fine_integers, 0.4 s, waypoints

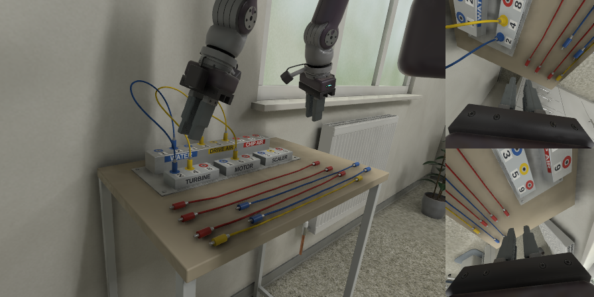R 451 -206 159, 14 -34 -93, 94 -26 23, 18. L 438 230 157, 11 31 -94, -97 -18 -18, 18. Base. Camera 10 507 284, 73 -62 -30, -63 -78 6
45144,-20583,15858,22398,16381,-1306,1844,43762,22963,15711,-21955,17698,1518,1844,0,0,0

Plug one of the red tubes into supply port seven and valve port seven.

42972,-22127,7124,18413,17548,-6629,1844,43068,24736,7093,-18305,17715,6643,1844,-11,-9,-1
